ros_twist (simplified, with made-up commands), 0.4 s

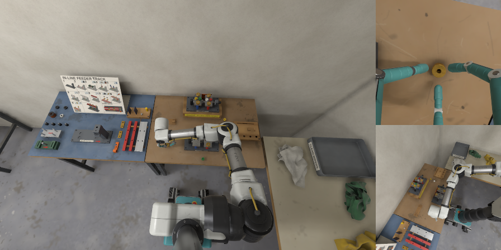R 461 173 37, 0 0 -100, 33 94 0, 39, tips 0 -26 200, 23 13 199, -22 13 199. Base. Camera 41 1 1173, 45 2 -89, 5 -100 0

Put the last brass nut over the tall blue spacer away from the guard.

twist: {linear: {x: -0.001, y: -0.001, z: -0.052}, angular: {x: 0.00, y: 0.00, z: 0.00}}
gripper: {position: 0.037}
thumb: {thumb_x: 0.000, thumb_y: 0.003, thumb_z: 0.000}
index: {index_x: -0.002, index_y: 0.000, index_z: 0.000}
middle: {middle_x: 0.001, middle_y: 0.001, middle_z: 0.000}
cmd_vel: {linear: {x: 0.000, y: 0.000}, angular: {z: 0.000}}
